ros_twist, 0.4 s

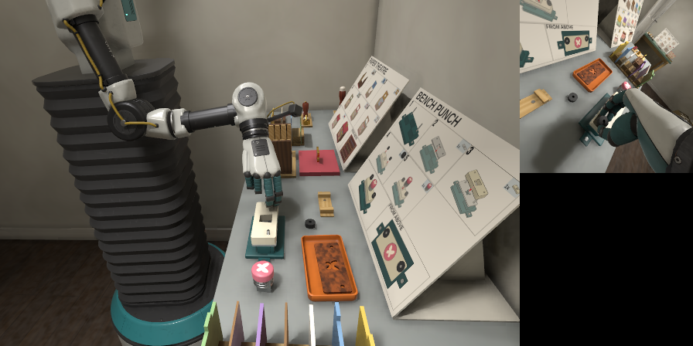R 436 -390 71, 0 1 -100, 18 -98 -1, 15, tips 15 33 124, 24 65 124, 6 62 125, -10 43 56, -22 42 51. Base. Camera 439 -999 460, -3 88 -47, 100 0 -7

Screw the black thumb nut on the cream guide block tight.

twist: {linear: {x: 0.006, y: -0.001, z: 0.000}, angular: {x: -0.01, y: -0.01, z: -1.45}}
gripper: {position: 0.002}
thumb: {thumb_x: -0.001, thumb_y: -0.034, thumb_z: 0.011}
index: {index_x: 0.002, index_y: 0.012, index_z: 0.002}
middle: {middle_x: 0.000, middle_y: 0.012, middle_z: 0.005}
ring: {ring_x: 0.000, ring_y: 0.000, ring_z: 0.000}
little: {little_x: 0.000, little_y: 0.000, little_z: 0.000}
cmd_vel: {linear: {x: 0.000, y: 0.000}, angular: {z: 0.000}}
